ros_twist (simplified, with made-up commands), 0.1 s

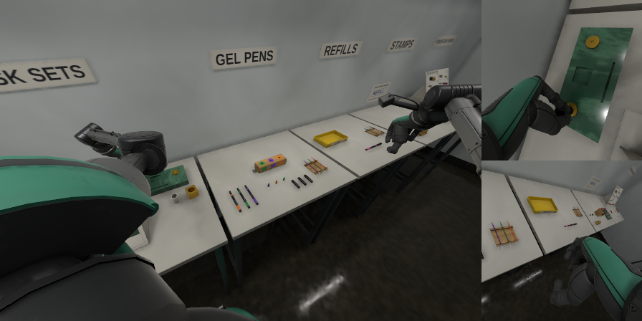R 728 -93 267, 0 -1 -100, 100 9 -1, 26, tips 16 19 107, 16 76 108, 6 43 75, -10 40 66, -22 39 60. L 217 753 94, -32 -13 -94, -87 -35 34, 7, tips 16 -32 124, 22 -45 124, 5 -61 125, -10 -40 58, -21 -40 53. Base. Head 35 38. Camera 84 49 580, 63 46 -63, 57 -82 -2

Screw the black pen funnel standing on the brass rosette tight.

right_twist: {linear: {x: 0.000, y: 0.000, z: 0.000}, angular: {x: 0.00, y: 0.00, z: 0.00}}
right_gripper: {position: 0.027}
right_thumb: {thumb_x: 0.000, thumb_y: 0.000, thumb_z: 0.000}
right_index: {index_x: 0.000, index_y: 0.000, index_z: 0.000}
right_middle: {middle_x: 0.000, middle_y: 0.000, middle_z: 0.000}
right_ring: {ring_x: 0.000, ring_y: 0.000, ring_z: 0.000}
right_little: {little_x: 0.000, little_y: 0.000, little_z: 0.000}
left_twist: {linear: {x: 0.000, y: 0.000, z: 0.000}, angular: {x: 0.00, y: -0.01, z: -1.16}}
left_gripper: {position: 0.000}
left_thumb: {thumb_x: 0.000, thumb_y: 0.000, thumb_z: 0.000}
left_index: {index_x: 0.000, index_y: 0.000, index_z: 0.000}
left_middle: {middle_x: 0.000, middle_y: 0.000, middle_z: 0.000}
left_ring: {ring_x: 0.000, ring_y: 0.000, ring_z: 0.000}
left_little: {little_x: 0.000, little_y: 0.000, little_z: 0.000}
cmd_vel: {linear: {x: 0.000, y: 0.000}, angular: {z: 0.00}}
head: {pan: 0.00, tilt: 0.00}
